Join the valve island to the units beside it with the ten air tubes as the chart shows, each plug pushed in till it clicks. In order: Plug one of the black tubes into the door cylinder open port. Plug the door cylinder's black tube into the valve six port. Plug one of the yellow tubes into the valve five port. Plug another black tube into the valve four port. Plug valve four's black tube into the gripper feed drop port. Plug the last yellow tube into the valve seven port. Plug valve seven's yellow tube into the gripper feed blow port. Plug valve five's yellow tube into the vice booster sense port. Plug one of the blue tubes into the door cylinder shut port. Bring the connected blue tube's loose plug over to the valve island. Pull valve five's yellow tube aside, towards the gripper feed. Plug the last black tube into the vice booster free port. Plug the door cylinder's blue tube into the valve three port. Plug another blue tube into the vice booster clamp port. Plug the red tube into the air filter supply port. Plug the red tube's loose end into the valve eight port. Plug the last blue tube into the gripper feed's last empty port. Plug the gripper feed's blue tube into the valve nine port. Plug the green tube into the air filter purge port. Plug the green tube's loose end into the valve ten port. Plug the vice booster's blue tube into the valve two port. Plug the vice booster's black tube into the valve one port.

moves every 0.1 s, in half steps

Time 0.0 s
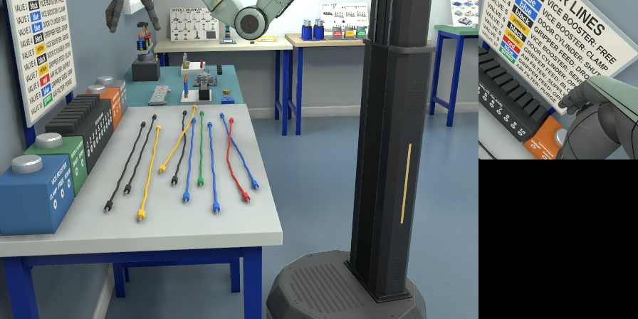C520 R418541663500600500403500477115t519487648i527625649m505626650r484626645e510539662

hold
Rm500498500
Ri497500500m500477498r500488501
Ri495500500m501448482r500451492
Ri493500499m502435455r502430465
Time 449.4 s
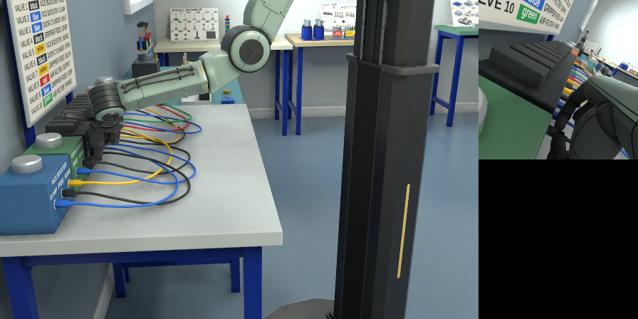C520 R404615572477595523493475597001t521542629i526568632m508555575r486552567e502544551

Rt500499500i499501500
Rt500499500i499501500
Rt500496500i499503500
Rt501492500i499509499m500499504r500498504
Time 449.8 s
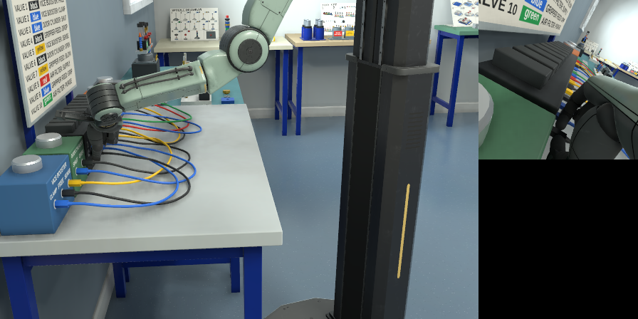C520 R403615571477595523493475597005t521539629i525571632m508555575r486552567e502544551

Rt501494500m500499507r500498506
Rt501498500i499504499m500500507r500499506
R503500499t500502500m499500507r500499507
R521502501499504497500m499499506r500499506
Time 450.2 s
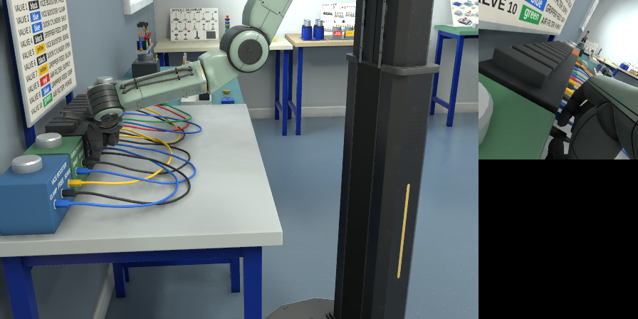C520 R403615571477595523493475597011t522535629i524577631m508554583r486550574e502544551

R535504501499506497500m500499505r500498505
R527502500t500501500m500499504r500499503
hold
R500500500i500499500
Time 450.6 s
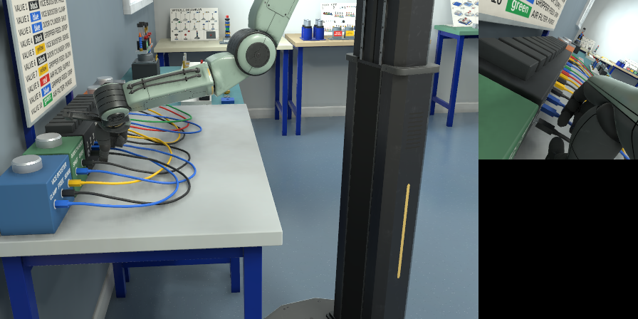C520 R409615571479595523495476597009t522537629i524577631m508552589r486549579e506546552

Ri500498500
Rt500504500i500495500
Ri501495500
Ri501494500
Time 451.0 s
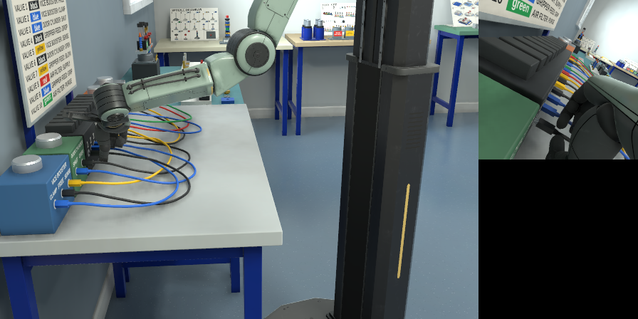C520 R409616571479595523495476597003t522540629i524572631m508552589r486549579e506546552

Ri501494500
Rt500502500i500494500
Rt500503500i500494500
Rt500504500i500495500
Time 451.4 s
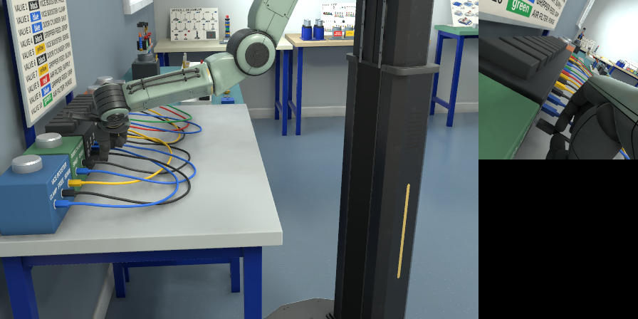C520 R409616571479595523495476597000t522542629i525565632m508552589r486549579e506546552

Rt500505499i500499499
Rt500505499
Rt500503498i501495497
Rt500503498m500500498r500500499
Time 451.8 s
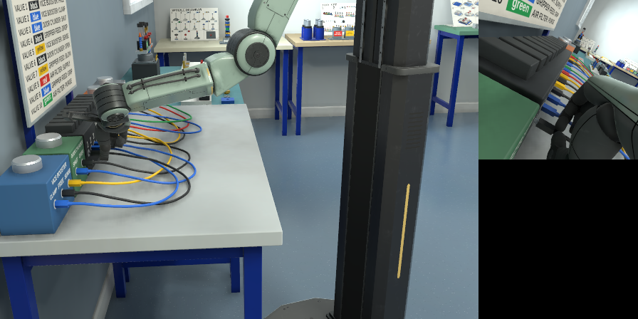C520 R409616571479595523495476597000t522545629i525565631m508552589r486549579e506546552

R498500499m500500497r500500497
R488496498t501503498m500500497
R476492496m500500498
R469492492500500500500r500500499
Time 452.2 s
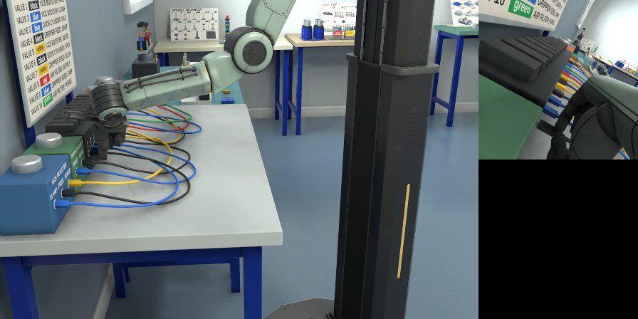C520 R407615571480595523496476597000t522545628i525565632m508552586r486549576e504545551

R464492486m500500499
R470492488i501494497
R467488491
R467488498
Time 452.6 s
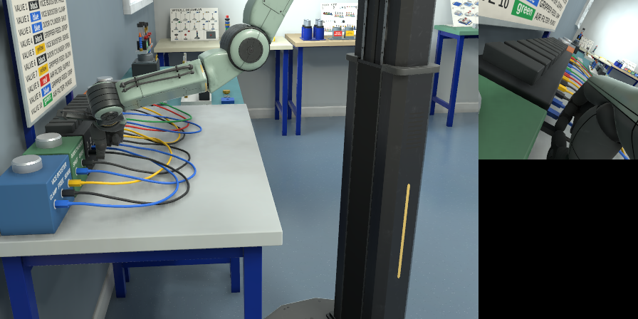C520 R407615571481595523496476597000t522546628i524566632m508552585r486549576e501543551

R465490503
R468496502t500503499
R473502500i502493496m500500499r500500499
R487502500t501505498i502492495
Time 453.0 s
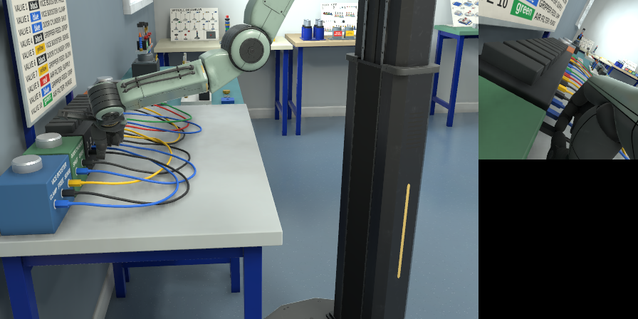C520 R407615571480595523496476597000t522545628i525565632m508552585r486549576e502543551

R504502499
R505502497
R504502499t500507497i501491495m500500499r500501499
hold
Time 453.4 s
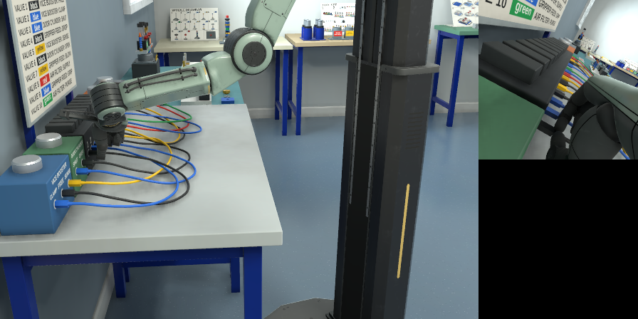C520 R407615571479595523495476597000t523544628i525564631m508552584r486549575e504545552

Rt501508496i502490494m500500498r500501498
R503502499
Rt500505497i501495496m500500501r500500501
Rt499499499i499503498m500500505r500499504
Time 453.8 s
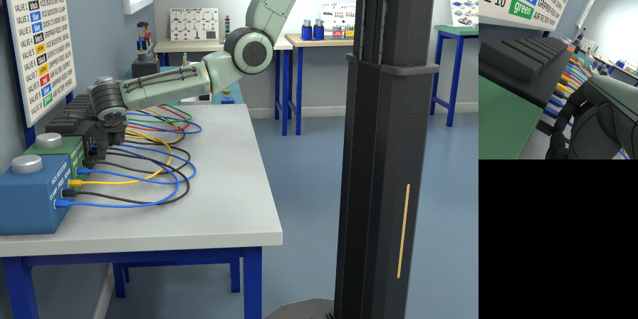C520 R407615571479595523496476597000t523544628i525564631m508552583r486550574e504545552

Rt499495500i498509499m500500507r500499506
Rt499494501i498510500m500500503r500499505
Ri499508501m500500503
Ri500503500
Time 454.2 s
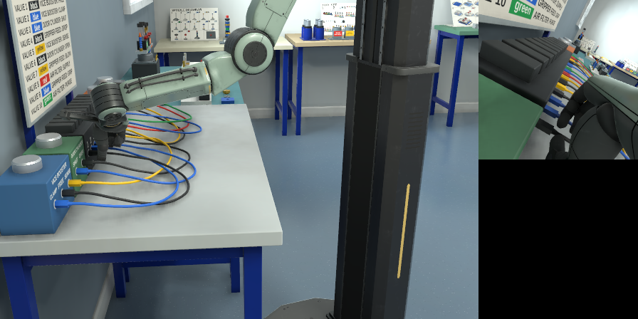C520 R408615571479595523495476597005t522539629i524574631m508552588r486548580e505545552

R499500502
R502498501
R509482497
R519464494
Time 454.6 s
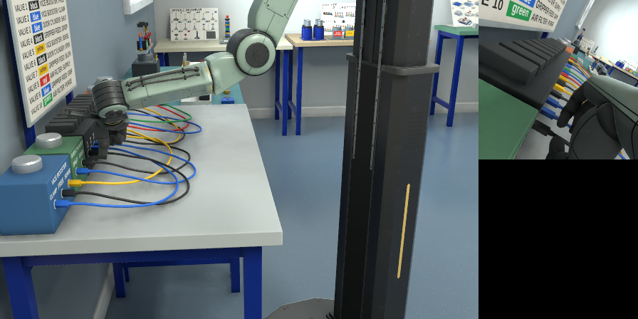C520 R409612571479595523495476597006t522538629i524574630m508552590r486548580e506546552

R535450497
R551442504
R561440514t500496499i499504500
R567442522t500493501i499507500
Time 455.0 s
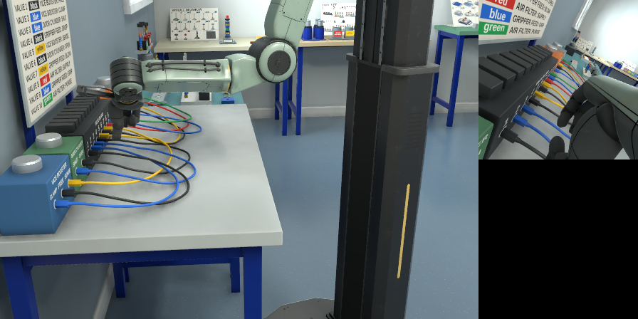C520 R420600572479595522495476597008t522537629i524576630m508552590r486548580e518551555

R571442527
R572442530t500496500
R568446529
R563452527
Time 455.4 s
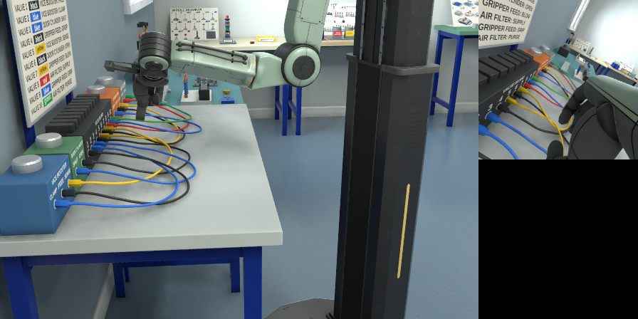C520 R435587578479595522495476597016t522531629i523581630m508552590r486548580e533555560

R553460524
R542468518
R524480510
R509492505
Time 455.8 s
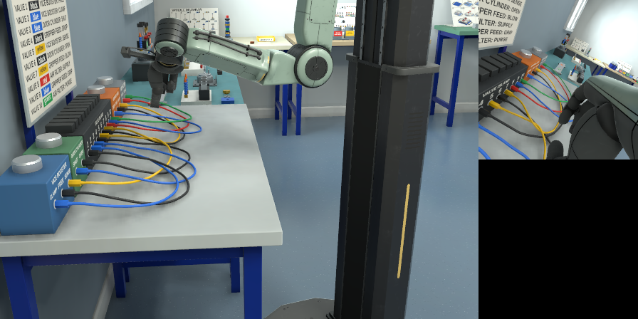C520 R443581581479595522495476597016t522531629i523581630m508552590r486548580e541556562

hold
hold
hold
hold
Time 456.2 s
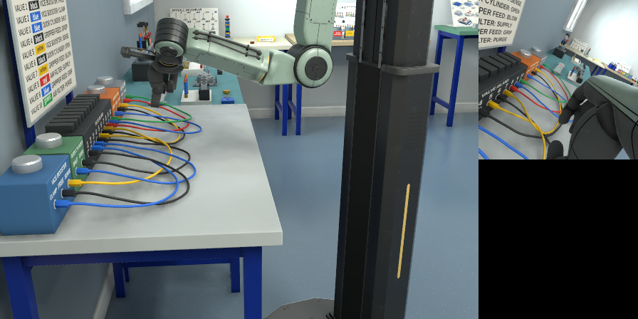C520 R443581581479595523495476597016t522531629i523581630m508552590r486548580e541556562

hold
hold
hold
hold
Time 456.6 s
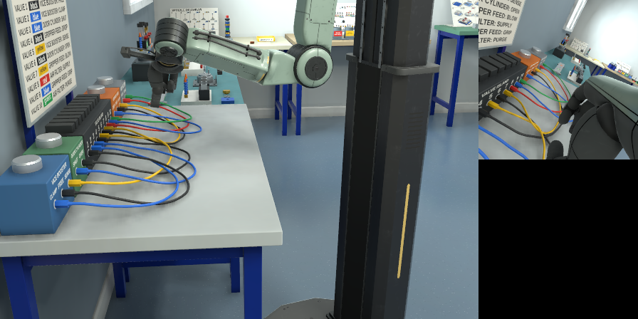C520 R443581581479595523495476597016t522531629i523581630m508552590r486548580e541556562

hold
hold
hold
hold
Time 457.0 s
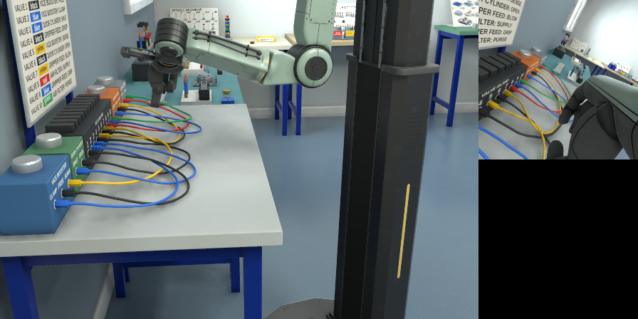C520 R443581581479595523495476597016t522531629i523581630m508552590r486548580e541556562

done
